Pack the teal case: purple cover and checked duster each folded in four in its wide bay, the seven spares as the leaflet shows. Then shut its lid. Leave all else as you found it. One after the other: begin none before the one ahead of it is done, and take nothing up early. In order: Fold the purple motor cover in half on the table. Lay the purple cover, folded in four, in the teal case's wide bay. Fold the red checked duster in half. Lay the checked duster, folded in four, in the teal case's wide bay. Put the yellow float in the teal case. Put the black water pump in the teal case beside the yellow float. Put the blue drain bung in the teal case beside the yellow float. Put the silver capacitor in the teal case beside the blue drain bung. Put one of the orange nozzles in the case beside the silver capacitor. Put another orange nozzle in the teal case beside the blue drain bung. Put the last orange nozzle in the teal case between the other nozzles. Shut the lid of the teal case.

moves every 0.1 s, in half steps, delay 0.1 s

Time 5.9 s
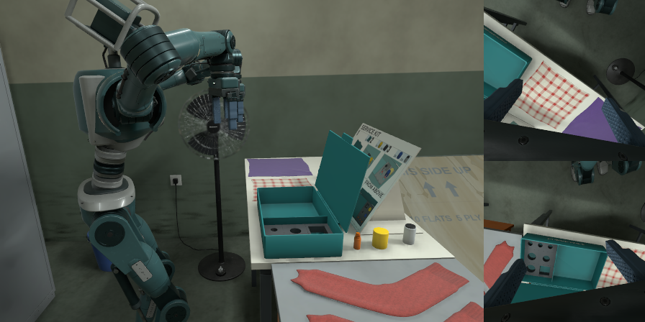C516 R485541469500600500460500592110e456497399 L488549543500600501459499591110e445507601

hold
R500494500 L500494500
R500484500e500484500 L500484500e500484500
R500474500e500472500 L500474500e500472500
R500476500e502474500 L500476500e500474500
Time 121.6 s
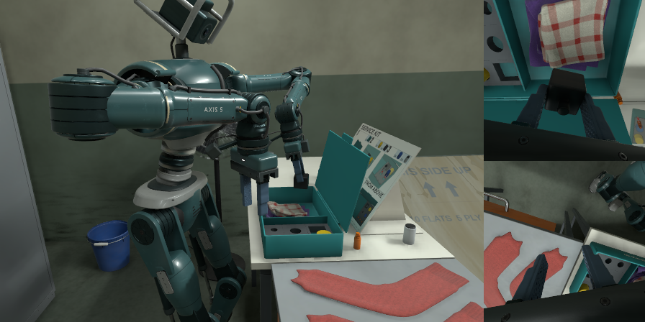C516 R501578405500600500448500585048e441515361 L544591491522597496525499597046e552515565

Re500500500 L495514396499476498500e507518383
L495514396499478498500e499520384
L495518396498478501500e489522391
L496524406498480501500
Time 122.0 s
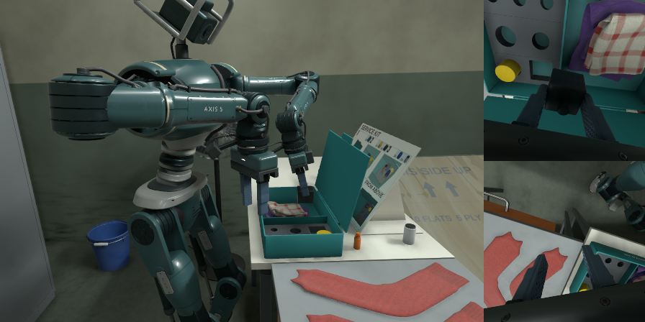C516 R501578405500600501448500585048e441515361 L543595469524597499508499600046e555519539

L497514439499488498500
L499504479499496498500
hold
hold
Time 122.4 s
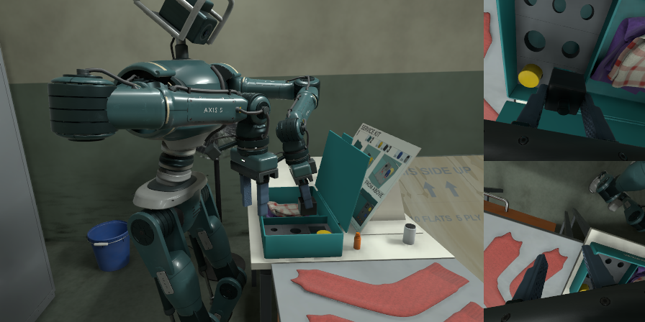C516 R501578405500600501448500585048e441515361 L542597458524597501500499600046e552523526

hold
hold
L503500501
hold
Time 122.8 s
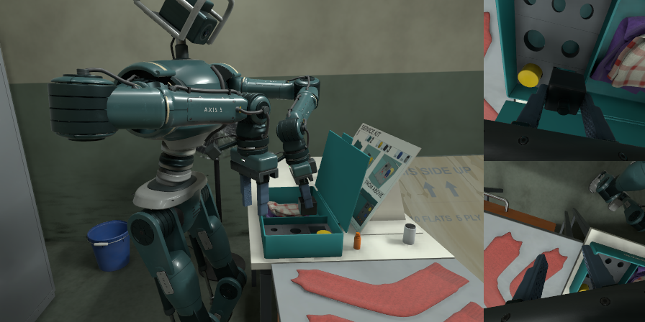C516 R501578405500600501448500585048e441515361 L542597458524597501500499600046e552523526

hold
hold
L525510499500498500500
L546524498
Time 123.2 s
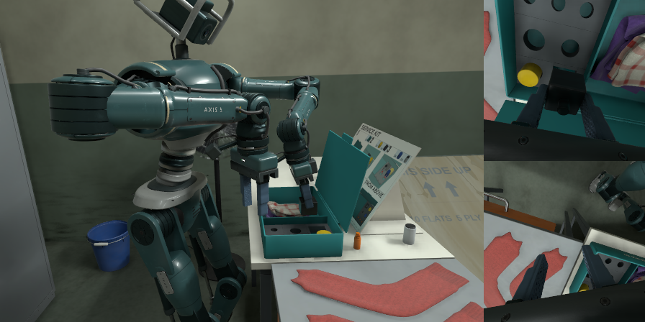C516 R501578405500600501448500585048e441515361 L543597458524597501500499600046e552523526

L542536500
L523542500
L508546499
L502542499
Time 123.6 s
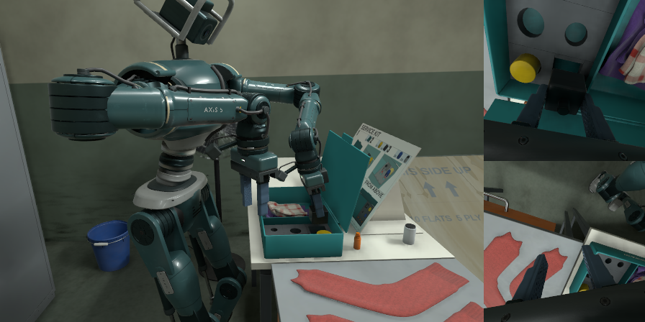C516 R501578405500600501448500585048e441515361 L551606458524597501499499600046e552527527

L500526500
L500508500
hold
hold
hold
